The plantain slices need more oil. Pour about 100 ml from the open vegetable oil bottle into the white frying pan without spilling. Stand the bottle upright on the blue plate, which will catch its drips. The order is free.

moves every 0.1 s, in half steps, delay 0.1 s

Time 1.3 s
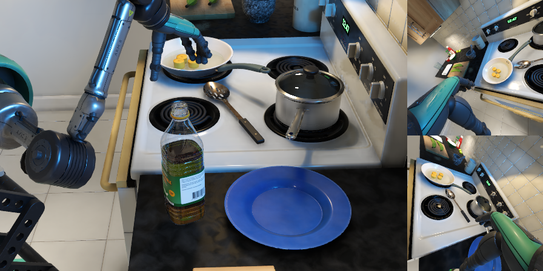C534 R482627509499600500569501572096t515488623i521606624m504606625r487607622l472604602e433642448 L418610616501600500431500428096t515512623i521394624m504394625r487393622l472396602e329595631

hold
L500498500
Re496496496 L498492500e510508507
R500502500e490490491 L498484498e515510509
Re487486487 L498478498e516504507
Re485482485 L498474498e514498503
Re481478483 L498470498e512490501
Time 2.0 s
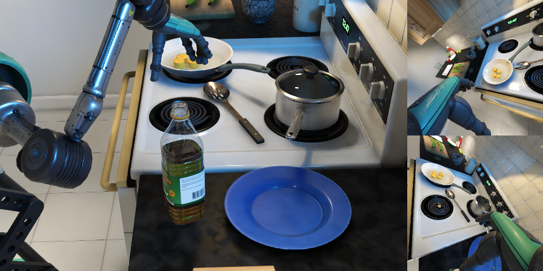C534 R482627510499600500569501572096t515488623i521606624m504606625r487607622l472604602e431640447 L417607615501600500431501428096t515512623i521394624m504394625r487393622l472396602e331596632

Re479476483 L500466500e510486499
Re479472483 L500462500e510482499
Re477470481 L500462500e508480498
Re477466481 L500460500e508476496
R500502500e477466481 L500460500e508476496
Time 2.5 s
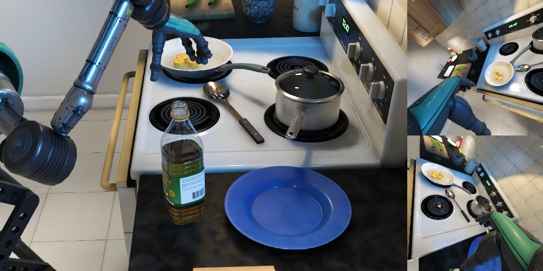C534 R482627509499600500569501572096t515488623i521606624m504606625r487607622l472604602e426633442 L417597615501600500431501428096t515512623i521394624m504394625r487393622l472396602e334591631

Re479468483 L500460500e508476494
R502500500e481468485 L502462502e508478494
Re483470487 L502466502e508480496
R500498500e485472489 L502468500e508482496
Re487474489 L500470500e508486496
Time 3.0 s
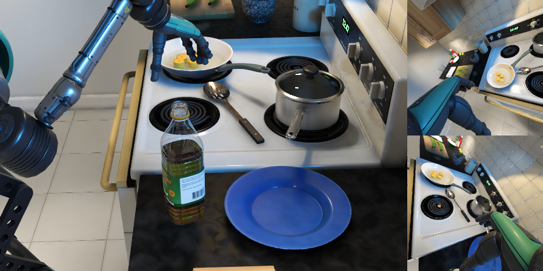C534 R482627509499600500569501572096t515488623i521606624m504606625r487607622l472604602e421624438 L417586615501600500431500428096t515512623i521394624m504394625r487393622l472396602e337585629

Re488480491 L500476500e510494497
L500480500e510498497
R500498500 L500488502e510500497
L502494502e508508498
Le510508497
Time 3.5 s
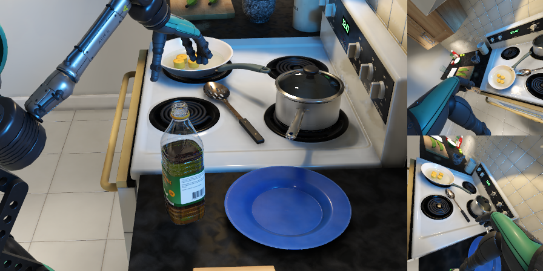C534 R482627509499600500569501572096t515488623i521606624m504606625r487607622l472604602e418619436 L417580615501600500431501428096t515512623i521394624m504394625r487393622l472396602e340583629

hold
hold
hold
L498498500
R500502504500502498500
R497508512502506496500
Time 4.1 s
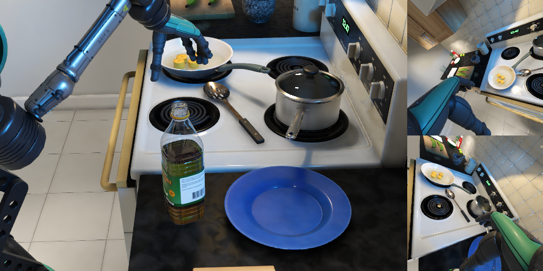C534 R482627509499600500569501572096t515488623i521606624m504606625r487607622l472604602e418619436 L418580615501600500431501428096t515512623i521394624m504394625r487393622l472396602e341584628

R497518520508512492500e490518497
R498532530515520489500e482536495
R500540534517524485500e478546497
R504542532519526485500e480546501
R508542531521526485500e478550503
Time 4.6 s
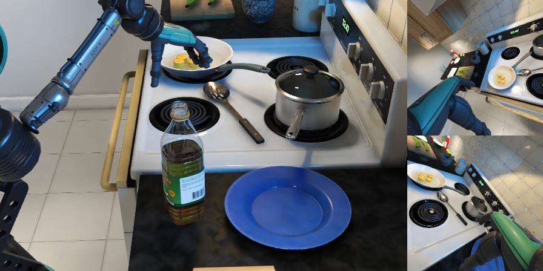C534 R482634516508599508578489561096t515488623i521606624m504606625r487607622l472604602e415625435 L418580616501600500431501428096t515512623i521394624m504394625r487393622l472396602e341584628

R511544527521526485500e476544501
R511540523521526485500
R509542519521526485500
R509538515523524485500
R507536510523524485500
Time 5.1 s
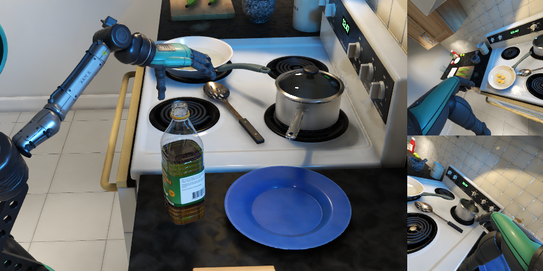C534 R485645524525594523587467536096t515488623i521606624m504606625r487607622l472604602e408635435 L418580616501600500431501428096t515512623i521394624m504394625r487393622l472396602e341584628

R506536508523526487500
R504534504523526487500
R500532502523526487500
R496532500523524487500
R490532495523524487500e451556523
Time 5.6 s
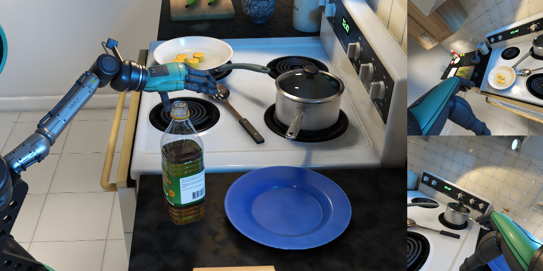C534 R487655526543583535588452506096t515488623i521606624m504606625r487607622l472604602e400646437 L418580616501600500431501428096t515512623i521394624m504394625r487393622l472396602e341584628

R486530493523526487500e442560529
R484528491525524487500e434562536
R481526489525524487500e426558542
R477526487523524487500
R473524484523524487500
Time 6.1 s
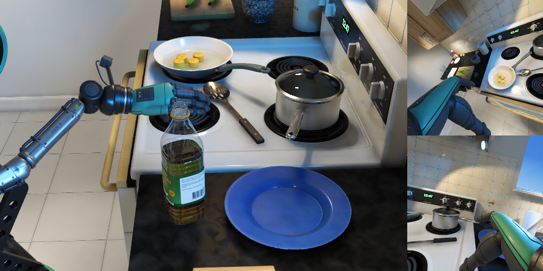C534 R484662525561568540579445474096t515488623i521606624m504606625r487607622l472604602e383662446 L418580616501600500431501428096t515512623i521394624m504394625r487393622l472396602e341584628

R467524480525524489500e413530549
R465522478525524489500e424514534
R463520476525524489500e435500522
R459520472525522489500e439492515
R458518468527522489500e450484501
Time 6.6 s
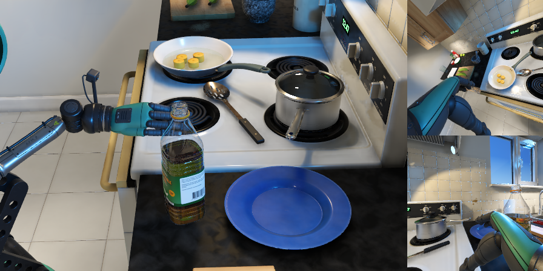C534 R476667519576552539564447444096t515488623i521606624m504606625r487607622l472604602e362669457 L417580616501600500431501428096t515512623i521394624m504394625r487393622l472396602e341584628

R456516466527522489500e467476484
R456512462527522489500e479470473
R456512456527522491500e488466465
R457514450529522492500e496464462
R461512446529522492500e502462458
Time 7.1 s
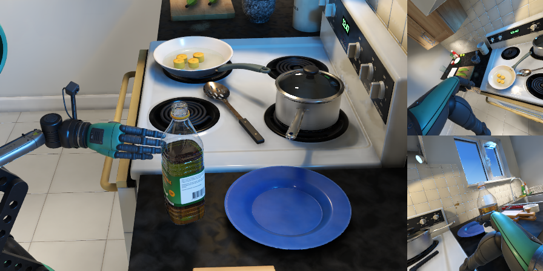C534 R464671509588535532545459421096t515488623i521606624m504606625r487607622l472604602e352662453 L418580616501600500431501428096t515512623i521394624m504394625r487393622l472396602e341584628

R469512438528522494500e506462458
R478512431530520494500e494464470
R494514428528518496500e468478496
R512512429526516499500e423506554
R520512429524514499500e407526597
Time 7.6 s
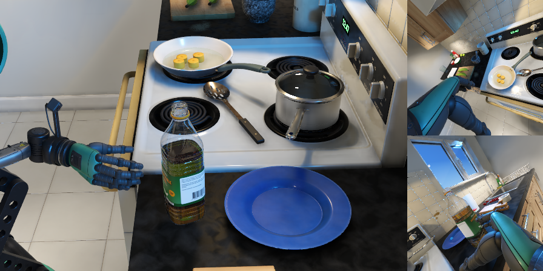C534 R457674491595522522527481406096t515488623i521606624m504606625r487607622l472604602e349653445 L418580615501600500431501428096t515512623i521394624m504394625r487393622l472396602e341584628

R530512434520512499500e448528573
R541512440516508501500
R541508452512506503500
R530506470508504502500
R515502487e513504491
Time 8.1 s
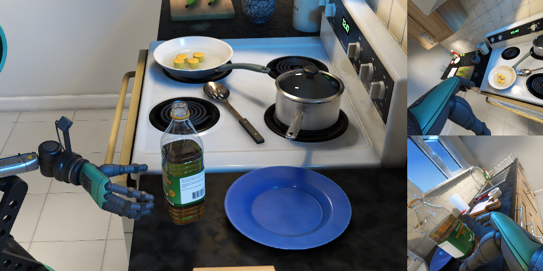C534 R466677475597519517518498402096t515488623i521606624m504606625r487607622l472604602e340659458 L417580616501600500431501428096t515512623i521394624m504394625r487393622l472396602e341584628

hold
R498498500
hold
R502498500
R512498501500498500500
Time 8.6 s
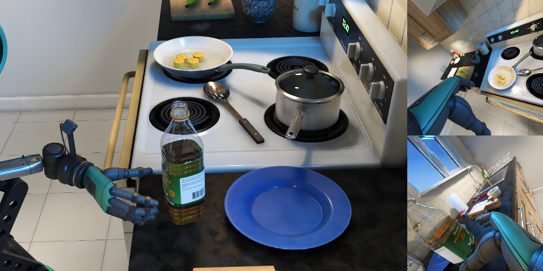C534 R468678473597519517517500402096t515488623i521606624m504606625r487607622l472604602e341659457 L417580616501600500431501428096t515512623i521394624m504394625r487393622l472396602e341584628

R524496503500496500500
R540490504500486500500
R554486505500476500500
R558490505500472500500e549486453
R556496507500474500500e546492464
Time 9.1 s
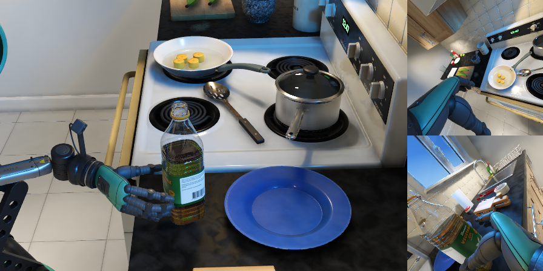C534 R476676474595519527527500404096t515488623i521606624m504606625r487607622l472604602e348660453 L418580616501600500431501428096t515512623i521394624m504394625r487393622l472396602e341584628

R547498511500482502500e536510494
R539498514500492502500
R525498513500498500500
R516500507
R510500503
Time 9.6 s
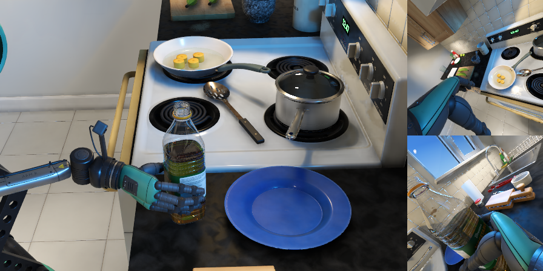C534 R488675478590519540541500409096t515486623i521606624m504606625r487607622l472604602e358661449 L417580616501600500431501428096t515512623i521394624m504394625r487393622l472396602e341584628

Rt501502501
hold
Rt501503501
Ri500499501m500498500r500498500l500499501
Rt500501500i500495501m500495500r500495500l500497502
